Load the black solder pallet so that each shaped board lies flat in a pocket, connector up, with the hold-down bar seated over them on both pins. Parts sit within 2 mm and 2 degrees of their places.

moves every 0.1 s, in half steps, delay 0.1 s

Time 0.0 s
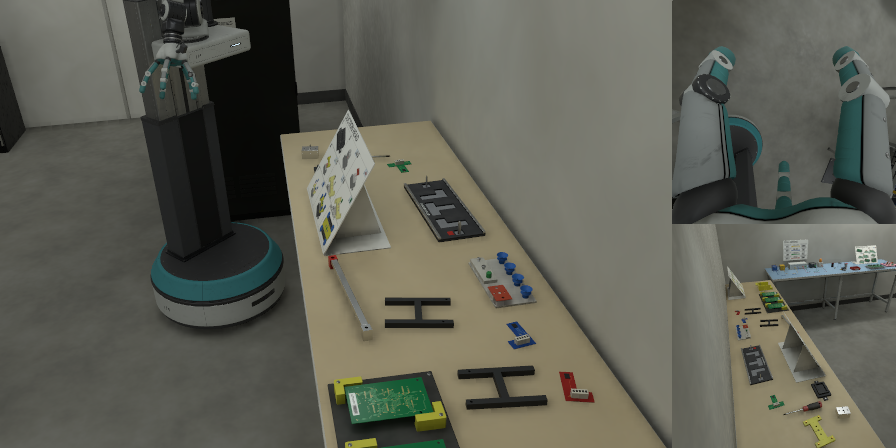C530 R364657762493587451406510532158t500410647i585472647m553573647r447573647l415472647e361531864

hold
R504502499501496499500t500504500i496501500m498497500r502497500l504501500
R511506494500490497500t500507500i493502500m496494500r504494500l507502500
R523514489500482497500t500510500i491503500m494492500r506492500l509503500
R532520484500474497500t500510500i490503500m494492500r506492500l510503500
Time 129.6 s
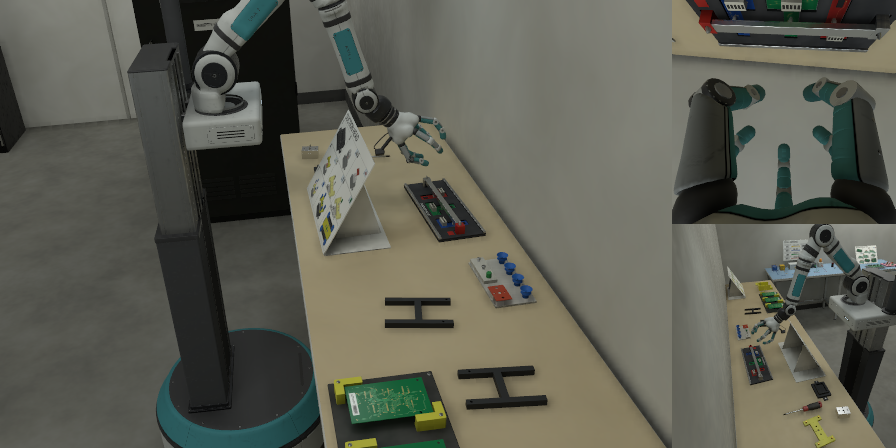C530 R564688693575566505544444570080t500452646i546485646m528539647r472539647l454485647e477553686

done
